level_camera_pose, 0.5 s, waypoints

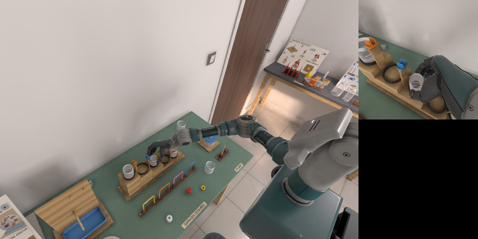R -68 878 594, -32 85 -42, -79 0 61, 46, tips 15 16 124, 21 77 126, 4 78 125, -12 78 122, -28 80 109. Base. Camera 1005, 6 69 72, 100 -8 0
R483720398468585458421500561046t500500500i500500500m500500500r500500500l500500500 B500500500

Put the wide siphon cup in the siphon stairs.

R492703399472586458417500556076t500485500i500515500m500515500r500515500l500514498
